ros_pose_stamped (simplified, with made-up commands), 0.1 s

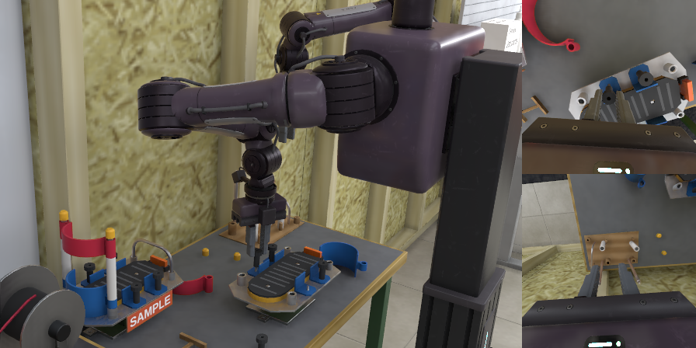R 467 -271 279, 0 0 -100, 0 100 0, 31. L 335 58 118, 0 0 -100, -48 -88 0, 21. Base. Camera -336 1147 760, 49 -80 -34, -84 -54 5
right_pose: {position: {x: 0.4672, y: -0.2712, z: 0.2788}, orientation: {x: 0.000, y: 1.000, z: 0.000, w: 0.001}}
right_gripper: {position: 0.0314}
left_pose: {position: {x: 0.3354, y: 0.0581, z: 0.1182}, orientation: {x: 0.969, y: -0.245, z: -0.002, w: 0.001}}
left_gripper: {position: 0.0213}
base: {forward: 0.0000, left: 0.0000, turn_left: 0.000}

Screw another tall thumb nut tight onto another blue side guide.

right_pose: {position: {x: 0.4674, y: -0.2711, z: 0.2786}, orientation: {x: 0.000, y: 1.000, z: 0.000, w: 0.001}}
left_pose: {position: {x: 0.3353, y: 0.0571, z: 0.1126}, orientation: {x: 0.969, y: -0.246, z: -0.001, w: 0.001}}
left_gripper: {position: 0.0000}
